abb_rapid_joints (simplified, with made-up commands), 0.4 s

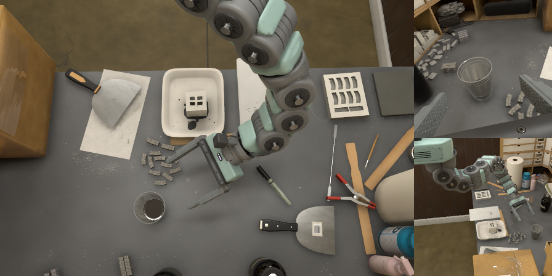R joints -9 32 -27 -15 -38 -27 -31, 620 111 137, 36 -77 -52, -91 -42 0, 110. Torso joints 528. Camera 746 178 981, -27 -1 -96, 1 100 -1
MoveAbsJ [-9.2,32.4,-27.1,-14.8,-38.4,-26.6,-30.8], v10, fine, tool0;
g_MoveTo 110.0;
Set_torso [527.8];

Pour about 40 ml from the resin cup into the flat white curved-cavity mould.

MoveAbsJ [-2.9,32.3,-31.5,-15.3,-41.2,-25.8,-29.6], v80, fine, tool0;
